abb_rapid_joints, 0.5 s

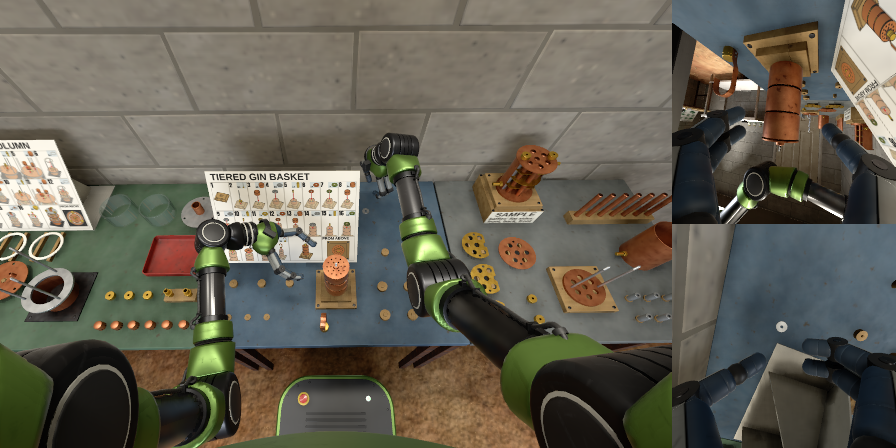R joints -7 31 70 16 -63 155, 707 -118 133, 0 0 -100, -87 -49 0, 35, tips 0 -26 130, 12 26 131, -12 25 131. L joints 11 -1 98 65 -80 171, 451 85 150, -29 -81 -51, 94 -33 -1, 85, tips 0 52 146, 12 -50 147, -12 -50 147. Torso joints 716. Base. Head 0 58. Camera 103 0 887, 53 0 -85, 0 -100 0
T_ROB_R: MoveAbsJ [-6.9,30.5,69.7,15.8,-63.3,155.4], vmax, fine, tool0;
T_ROB_R: g_MoveTo 34.6;
T_ROB_R: Set_thumb [0.0,-26.2,129.7];
T_ROB_R: Set_index [11.5,25.7,131.0];
T_ROB_R: Set_middle [-11.5,25.3,131.0];
T_ROB_L: MoveAbsJ [10.7,-1.5,98.3,65.1,-79.9,171.4], vmax, fine, tool0;
T_ROB_L: g_MoveTo 84.5;
T_ROB_L: Set_thumb [0.0,51.6,146.0];
T_ROB_L: Set_index [11.5,-49.9,146.9];
T_ROB_L: Set_middle [-11.5,-50.1,146.6];
Set_torso [715.5];
Set_base [0.0,0.0,0.0];
Set_head [0.0,58.0];

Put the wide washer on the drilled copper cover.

T_ROB_R: MoveAbsJ [-8.2,31.0,55.9,15.3,-49.2,155.7], vmax, fine, tool0;
T_ROB_R: g_MoveTo 34.3;
T_ROB_R: Set_thumb [0.0,-26.1,129.8];
T_ROB_R: Set_index [11.5,25.7,131.1];
T_ROB_R: Set_middle [-11.5,25.2,131.1];
T_ROB_L: g_MoveTo 85.1;
T_ROB_L: Set_thumb [0.0,51.9,146.0];
T_ROB_L: Set_index [11.5,-50.3,146.9];
T_ROB_L: Set_middle [-11.5,-50.5,146.6];
Set_base [0.1,-0.1,0.0];
